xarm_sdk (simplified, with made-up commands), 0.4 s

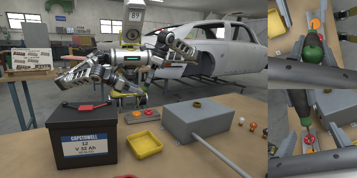R 447 -46 195, 0 91 -42, 100 0 1, 72. L 438 9 238, -6 -32 -94, -94 33 -5, 34. Base. Camera 1065 -221 426, -91 23 -34, 23 97 2
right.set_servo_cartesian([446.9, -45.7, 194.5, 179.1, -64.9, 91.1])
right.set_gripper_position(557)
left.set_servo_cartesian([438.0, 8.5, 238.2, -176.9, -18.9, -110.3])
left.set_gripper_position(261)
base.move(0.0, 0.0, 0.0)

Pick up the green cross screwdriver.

right.set_servo_cartesian([434.2, -87.4, 133.8, 179.1, -61.3, 92.4])
right.set_gripper_position(657)
left.set_servo_cartesian([419.0, -55.4, 258.7, -178.4, -3.0, -141.5])
left.set_gripper_position(10)
